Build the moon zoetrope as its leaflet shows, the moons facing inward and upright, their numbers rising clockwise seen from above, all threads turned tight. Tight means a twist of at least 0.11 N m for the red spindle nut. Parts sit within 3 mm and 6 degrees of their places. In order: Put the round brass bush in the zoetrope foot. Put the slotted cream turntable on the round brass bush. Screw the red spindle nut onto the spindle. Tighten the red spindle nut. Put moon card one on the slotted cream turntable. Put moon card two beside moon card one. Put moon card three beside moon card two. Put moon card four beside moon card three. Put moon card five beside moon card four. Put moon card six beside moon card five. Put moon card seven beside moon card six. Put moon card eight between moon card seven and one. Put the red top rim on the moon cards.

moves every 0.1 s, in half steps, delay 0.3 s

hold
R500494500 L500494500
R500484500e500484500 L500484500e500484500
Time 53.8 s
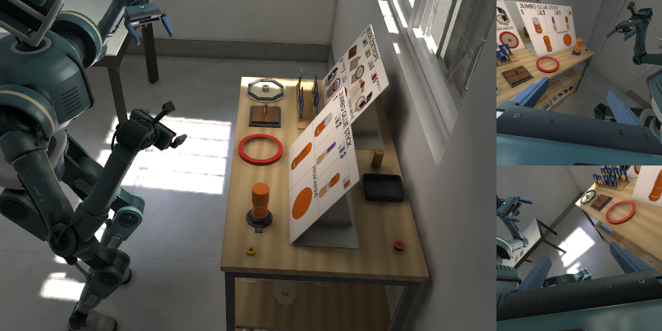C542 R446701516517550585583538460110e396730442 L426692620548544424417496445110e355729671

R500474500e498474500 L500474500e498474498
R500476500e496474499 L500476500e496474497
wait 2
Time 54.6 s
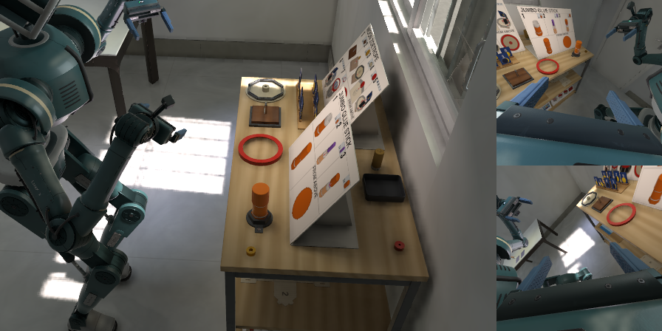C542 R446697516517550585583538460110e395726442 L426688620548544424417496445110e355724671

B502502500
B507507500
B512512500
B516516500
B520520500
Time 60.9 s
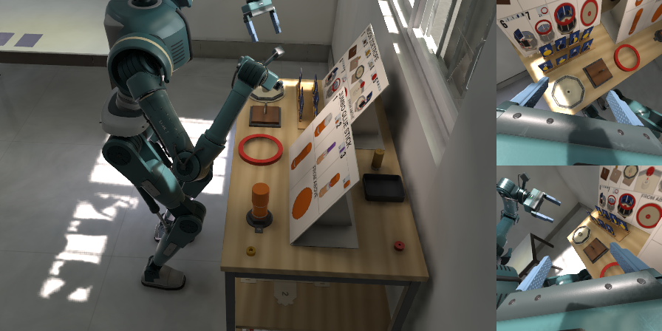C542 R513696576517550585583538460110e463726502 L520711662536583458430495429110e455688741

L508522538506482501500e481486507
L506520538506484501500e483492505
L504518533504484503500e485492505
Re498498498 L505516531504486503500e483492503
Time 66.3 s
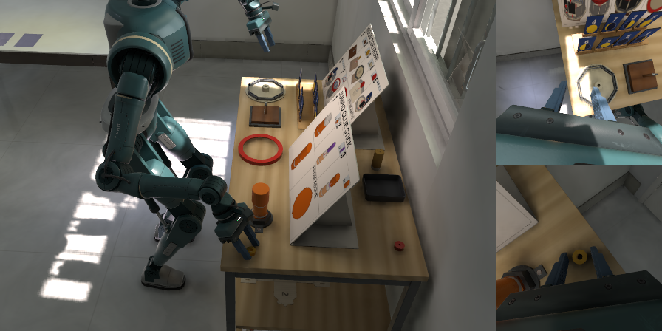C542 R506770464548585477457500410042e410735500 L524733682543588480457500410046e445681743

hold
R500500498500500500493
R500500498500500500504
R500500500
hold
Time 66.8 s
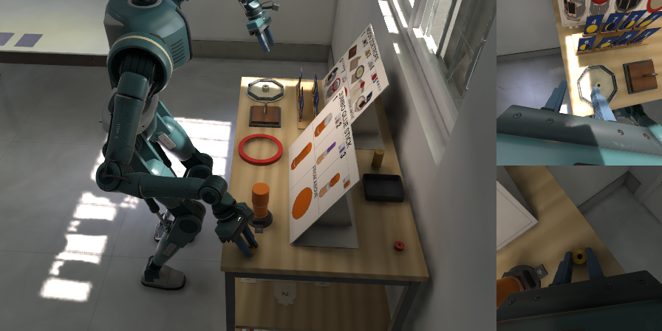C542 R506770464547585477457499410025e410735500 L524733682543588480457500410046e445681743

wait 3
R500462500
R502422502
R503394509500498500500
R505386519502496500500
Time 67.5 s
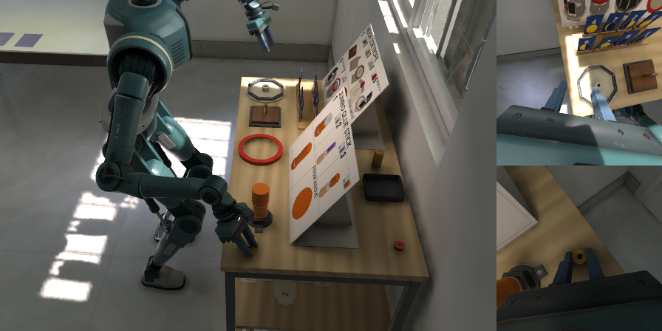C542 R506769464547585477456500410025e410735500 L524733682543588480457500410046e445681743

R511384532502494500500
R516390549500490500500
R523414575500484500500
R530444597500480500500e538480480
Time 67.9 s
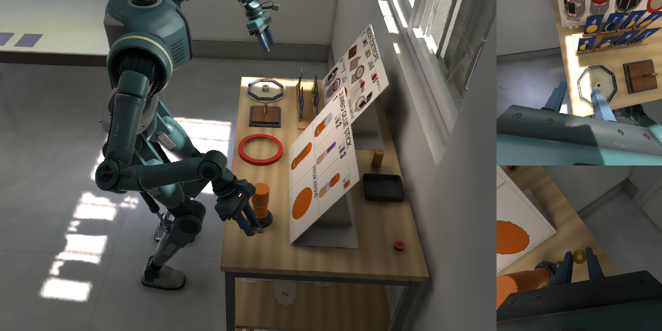C542 R507743467548585478459500409025e413727492 L524733682543588480457500410046e445681743

R536478610500478500500
R537504616500478500500
R536516620502476498500
R535518622502476498500e548506506
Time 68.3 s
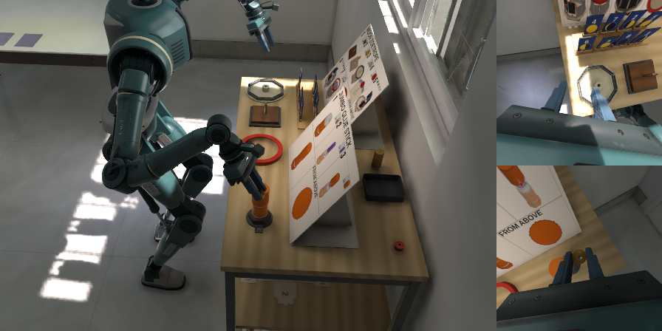C542 R512731483550585483469499405025e419722488 L524733682542588480457500410046e445681743

R535518624502476498500e558514514
R533520624500474500500e563522521
R527520625500474500500e565530532
R523518626502476498500e566536542
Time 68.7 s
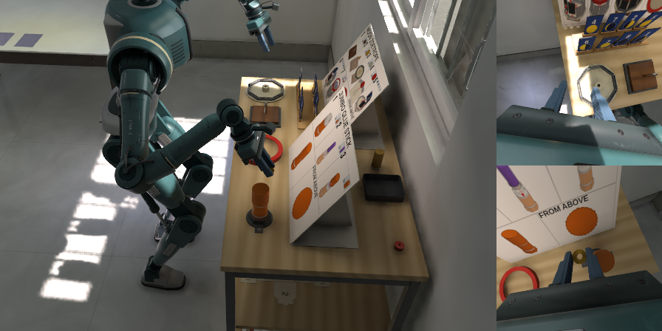C542 R519734509552585492485499401025e428721487 L524733682543588480457500410046e445681743

R516518627502476498500e564538550
R512518626500476500500
R509518625500476500500
R505516625502476500500e559512545
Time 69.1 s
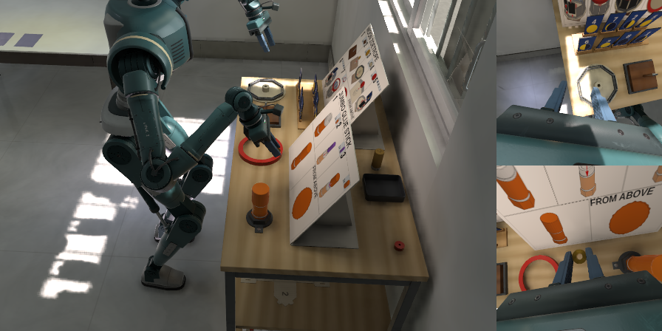C542 R525738535553585501503500400025e442727493 L524733682542588480457500410046e445681743

R500518626502476500500e555508546
R496518625500476500500e556504548
R490518624502476500500e554504552
R488516624502476498500e554498552
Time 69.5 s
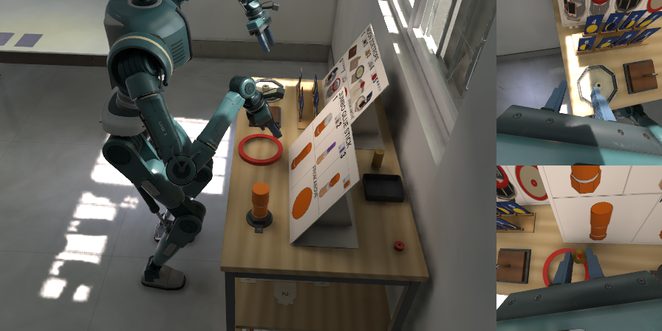C542 R526741562552585511521500402025e455733504 L524733682543588480457500410046e445681743

R486516624502476500500e555496558
R486516624500476500500e549502569
R486516624500476500500e539506578
R487516620502478500500e543490568
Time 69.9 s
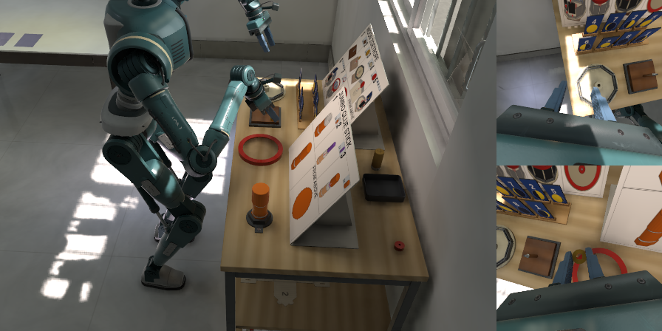C542 R524745589549585520538499407025e468733516 L524733682542588480457500410046e445681743

R487512595502482500500e535484553
R492510568500486500500
R496506536
R498500512
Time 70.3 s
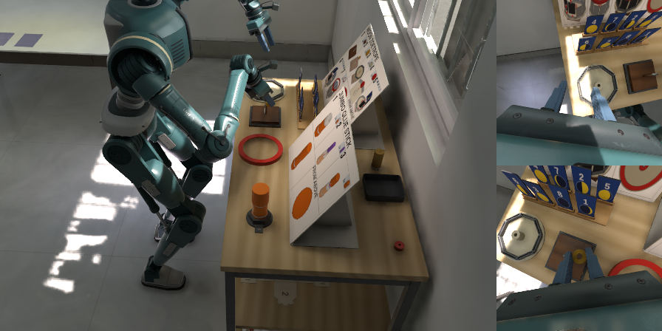C542 R521749617545585528554500416025e479732534 L524733682543588480457500410046e445681743

hold
hold
hold
hold
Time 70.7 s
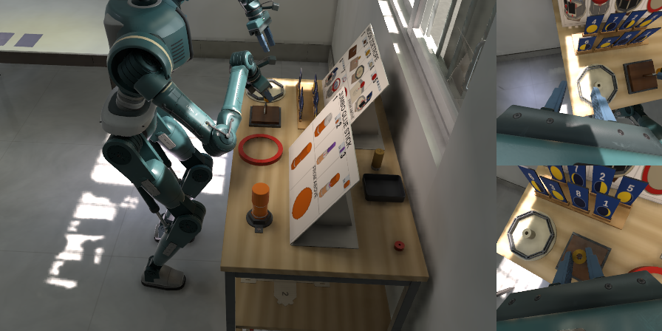C542 R520750621544585529556500417025e481732537 L524733682542588480457500410046e445681743

R496508497
R492514497
R492518497
R496518499
R500518500
R502516498
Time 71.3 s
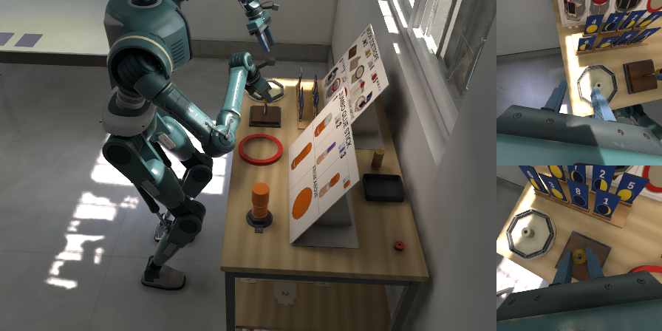C542 R519751621544585529556500417025e480732537 L524733682542588480457500410046e445681743

R500512498
R500508500
R500506500
R500504500
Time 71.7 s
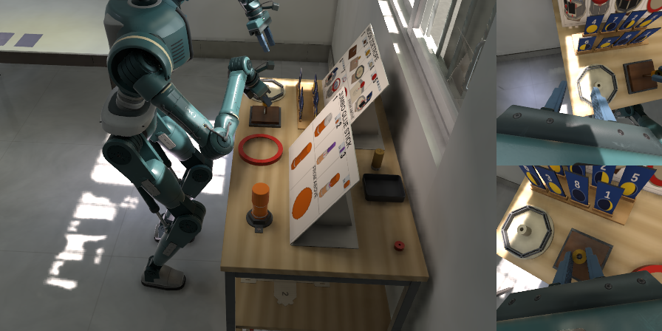C542 R519755621544585530556500417025e478734536 L524733682543588480457500410046e445681743

hold
hold
R500522500
R500542500
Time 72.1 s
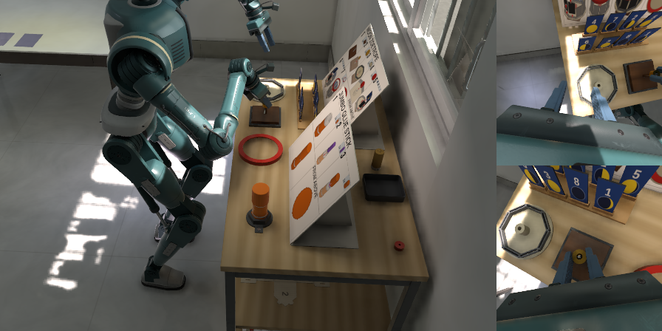C542 R519756621544585530556500417025e478734535 L524733682543588480457500410046e445681743

R500544500
R502532500
R500518498
hold
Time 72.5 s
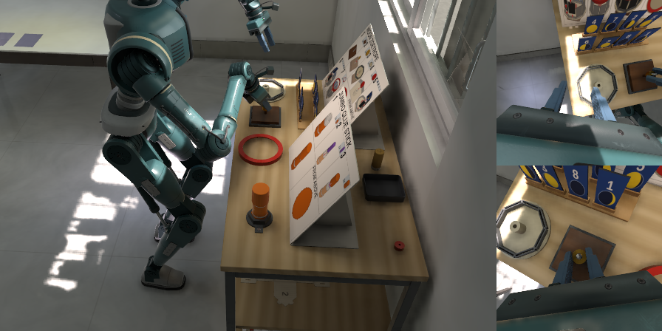C542 R519761621544585529556500417025e476735535 L524733682543588480457500410046e445681743

R500504498500500500500
hold
R500500500
hold
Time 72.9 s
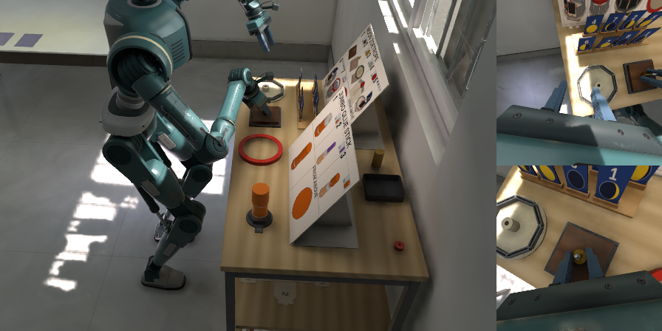C542 R519764621544585530556500417025e475736534 L524733682543588480457500410046e445681743

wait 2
R500500500500500500511 L496528475
L493560450
L491580435
R500494500500500500506 L490586431
R500466500 L490574439
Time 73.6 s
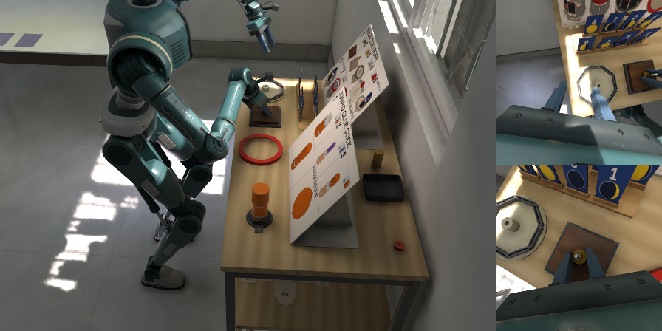C542 R519764621544585530556500417030e475736534 L523735680542588480457500410046e446682743

R499434494 L492554454
R497416471500502500500 L496530475
R494414444500506502500
R492430415500510502500
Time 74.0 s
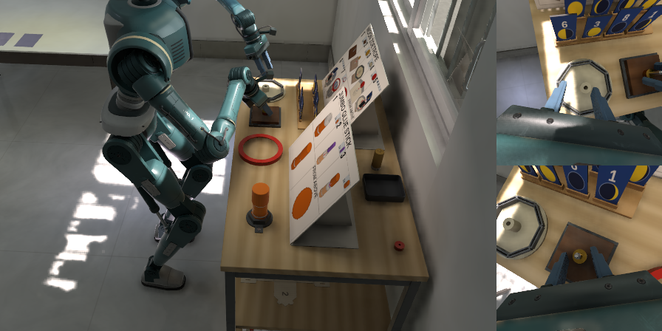C542 R519762621544585530556500417042e476736535 L521752666542588479457499410046e458689739

R490448397500510502500
R489458386498510502500
R489460386498512502500
R489460386498512502500
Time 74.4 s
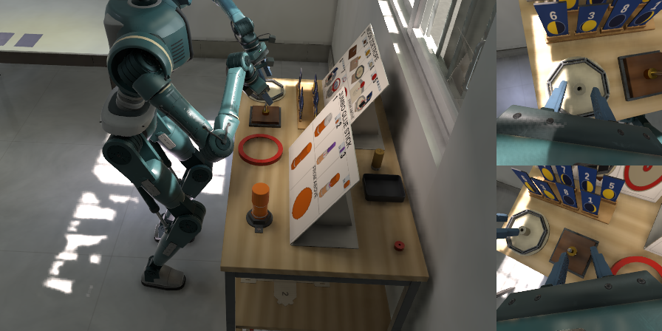C542 R518745610545585528553500415042e478730528 L521756663542588479457499410046e461692738

R489462386500512502500 L500500500502500500500
R487462386500512502500
R488462392500512502500
R491470413498508502500
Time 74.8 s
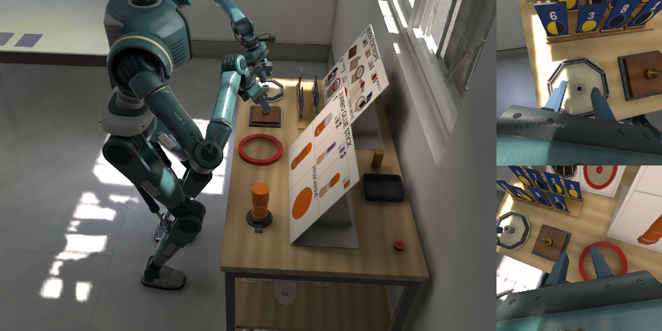C542 R516735586546585524546500411042e471724509 L521756663542588479457499410046e461692738

R495478436498506502500
R498488465
R498496487500502502500
R500500498
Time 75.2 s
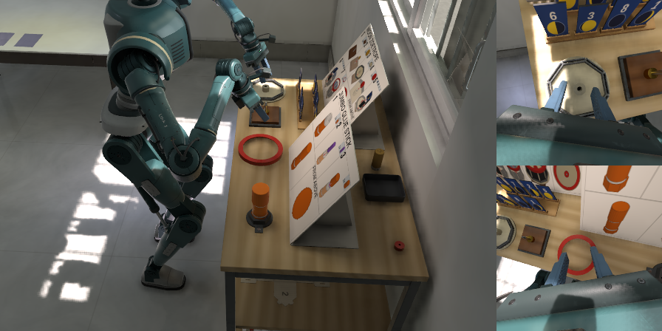C542 R513728564547586520539500408042e459716493 L521756663542588480457500410046e461692738

hold
L500504498
L501522492500500498500
L504544489
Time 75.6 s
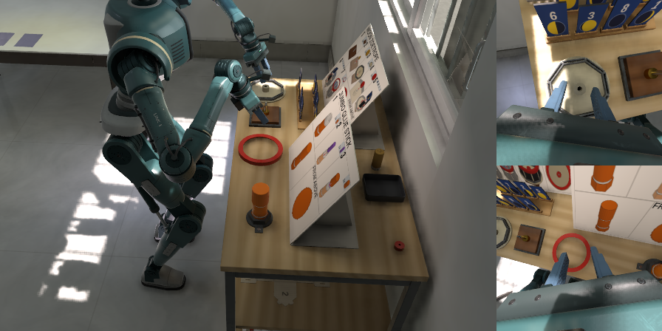C542 R513726559546587519537500407042e456713490 L521756663542589480457500410046e461692738

L503552492
L501546496
L498526500
hold
